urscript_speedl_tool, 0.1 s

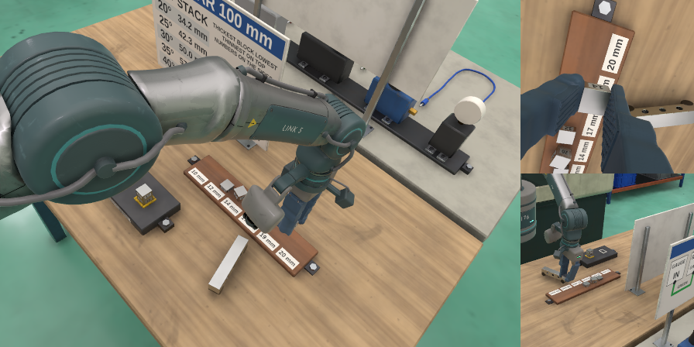R 133 651 393, -11 99 -12, -68 -16 -71, 23. Camera 742, 10 78 62, 99 -12 0

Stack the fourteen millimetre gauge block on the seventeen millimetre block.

speedl(in_tool([-0.199, 0.115, -0.004, 0.00, 0.00, 0.00]), a=5)
rq_move(255)
